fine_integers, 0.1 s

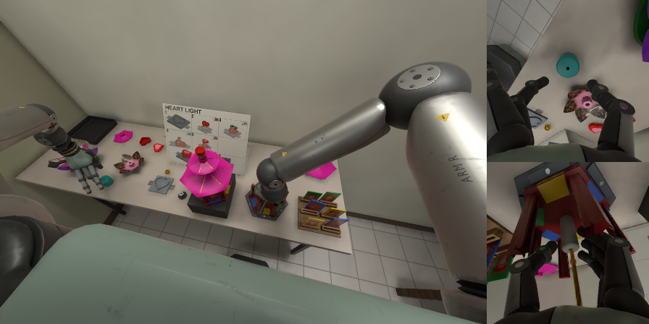R 444 -23 868, 40 -2 -92, 23 97 7, 38, tips 0 -26 145, 23 23 146, 0 29 147, -23 23 146. L 371 753 865, -2 -2 -100, 79 61 -3, 62, tips 0 41 145, 23 -103 129, 0 -39 147, -23 -103 129. Base. Head 13 53. Camera 126 20 1496, 58 13 -81, 22 -98 0
44397,-2291,86809,3363,27073,357,3798,0,-2636,14521,2303,2322,14635,0,2932,14698,-2303,2321,14640,37095,75340,86537,-13777,-28075,374,6177,0,4089,14515,2303,-10310,12867,0,-3859,14683,-2303,-10310,12867,0,0,0,2236,9335

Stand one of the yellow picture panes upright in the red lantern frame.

44397,-2243,86874,3363,27075,362,3944,0,-2820,14512,2303,2615,14692,0,2760,14650,-2303,2655,14697,37105,75342,86527,-13778,-28073,378,6178,0,4044,14512,2303,-10256,12827,0,-3895,14686,-2303,-10256,12827,-3,15,-2,2236,9335
